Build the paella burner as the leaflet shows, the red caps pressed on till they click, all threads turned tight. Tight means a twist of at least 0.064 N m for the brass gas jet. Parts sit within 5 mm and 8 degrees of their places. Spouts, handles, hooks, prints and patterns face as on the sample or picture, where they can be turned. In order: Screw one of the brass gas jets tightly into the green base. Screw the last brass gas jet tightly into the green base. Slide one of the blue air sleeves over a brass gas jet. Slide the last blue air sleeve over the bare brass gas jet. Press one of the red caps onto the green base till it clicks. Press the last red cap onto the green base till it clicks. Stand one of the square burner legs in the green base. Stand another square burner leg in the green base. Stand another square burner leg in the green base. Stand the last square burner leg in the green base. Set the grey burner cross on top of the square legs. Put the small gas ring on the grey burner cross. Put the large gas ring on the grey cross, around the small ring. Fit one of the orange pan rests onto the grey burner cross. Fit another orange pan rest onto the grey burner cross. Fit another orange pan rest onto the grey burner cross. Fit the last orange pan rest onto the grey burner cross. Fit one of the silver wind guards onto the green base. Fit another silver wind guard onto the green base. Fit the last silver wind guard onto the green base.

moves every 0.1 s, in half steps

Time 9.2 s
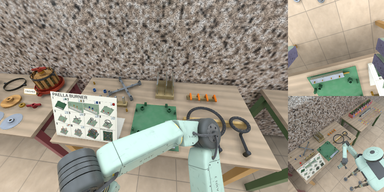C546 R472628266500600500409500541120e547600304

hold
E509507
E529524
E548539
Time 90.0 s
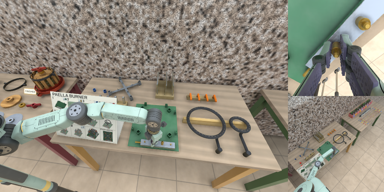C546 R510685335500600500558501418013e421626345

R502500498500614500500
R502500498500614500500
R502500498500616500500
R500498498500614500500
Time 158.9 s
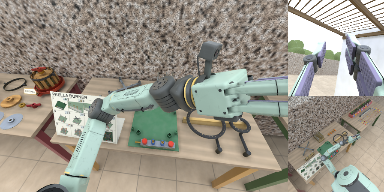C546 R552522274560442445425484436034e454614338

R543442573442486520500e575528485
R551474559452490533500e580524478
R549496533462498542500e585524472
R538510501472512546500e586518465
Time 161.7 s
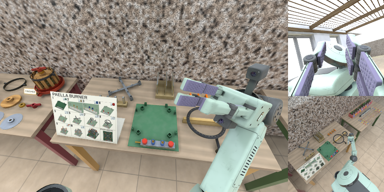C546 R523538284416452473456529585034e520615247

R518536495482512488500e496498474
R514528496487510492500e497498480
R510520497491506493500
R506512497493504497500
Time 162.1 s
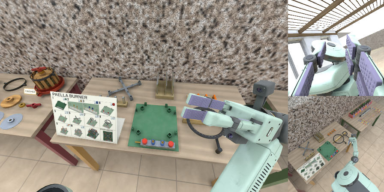C546 R527545283412456485465541584034e520615242

R502506500
hold
hold
hold
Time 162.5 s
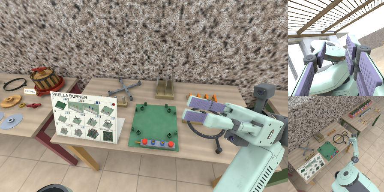C546 R527545283411456486466542584034e520615241

hold
R500498502
R497494507498500502500
R494488517497502505500
R494480527495504509500
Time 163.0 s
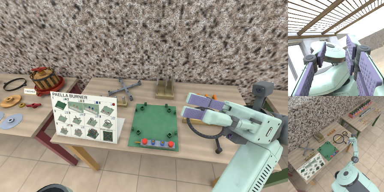C546 R526544285412454487465542584034e520615241

R491474538492506513500
R489470548488508516500e501506494
R486468559486512518500e501508492
R486468571483514521500e501506490
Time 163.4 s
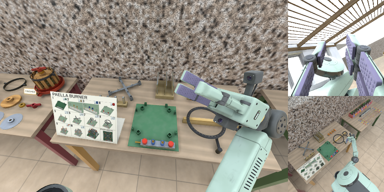C546 R524538295417444495465545582034e520615241

R483468581481516523500e501504490
R483470591479518523500e498506488
R480478598475522524500e500504486
R479488606471524522500e497504482
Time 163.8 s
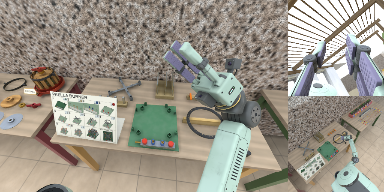C546 R520532314428432514468552579034e520616239

R477498610471526520500e497506482
R476510615468530519500e497504482
R472524617466532517500e497506480
R472538613464534513500e497506480
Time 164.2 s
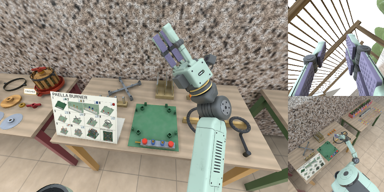C546 R515533335441429539474563573034e519617237

R473552607463534511500e497504482
R473564597465534507500e497504482
R471576591462536503500e497506482
R473580579464534501500e495500480
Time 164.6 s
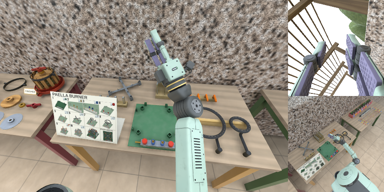C546 R508546359461442571487580558034e519619234

R475588568464534499500e495500482
R476592556463534495500e496500484
R480592541467530493500
R480588531469528492500
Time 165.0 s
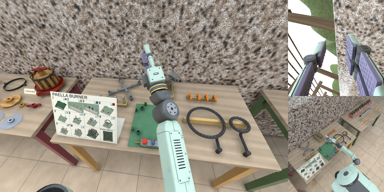C546 R503565371479463590501592538034e519620231

R485582520471526492500
R486578512472524490500
R489568506477520491500
R490558501480516491500
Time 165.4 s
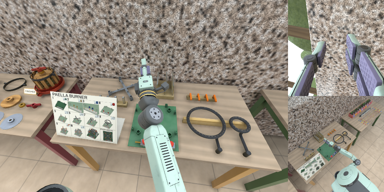C546 R500581374494482598512598519034e518620229

R492548499485514492500
R496536499487512494500
R498526498492508497500
R498516498493504497500
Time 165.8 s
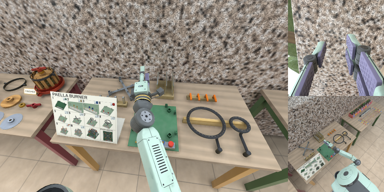C546 R499590374502491600517598509034e518621229

hold
hold
R500500500
B507502500
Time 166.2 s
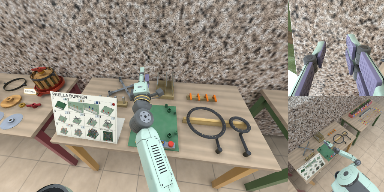C546 R499591374502492600518598507034e518619228

B519505500
B533509500
B544512500
B553514500
